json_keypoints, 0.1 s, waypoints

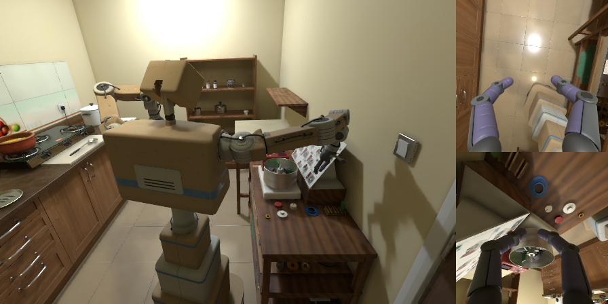R 361 -600 250, 18 22 -96, -79 61 -1, 18, tips 0 -18 145, 0 17 146. L 402 336 352, 31 15 -94, 43 -90 0, 65, tips 0 41 146, 0 -41 146. Base. Camera -669 -442 822, 86 27 -43, 29 -96 -4
{"right": {"points": [339.6, -625.9, 365.4, 376.4, -611.2, 250.5, 346.2, -587.9, 250.2], "thumb": [0.0, -17.6, 145.4], "index": [0.0, 17.1, 146.3]}, "left": {"points": [364.5, 318.3, 464.9, 419.7, 297.2, 352.1, 383.3, 374.4, 352.1], "thumb": [0.0, 41.2, 145.9], "index": [0.0, -40.7, 146.4]}, "base": [0.0, 0.0, 0.000]}

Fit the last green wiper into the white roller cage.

{"right": {"points": [323.2, -687.8, 326.7, 362.4, -694.6, 211.8, 340.3, -662.4, 209.0], "thumb": [0.0, -17.5, 145.5], "index": [0.0, 17.0, 146.4]}, "left": {"points": [364.7, 319.4, 464.7, 419.9, 298.1, 352.0, 383.3, 375.3, 351.8], "thumb": [0.0, 40.9, 145.4], "index": [0.0, -41.3, 146.5]}, "base": [-1.0, -0.4, 0.001]}
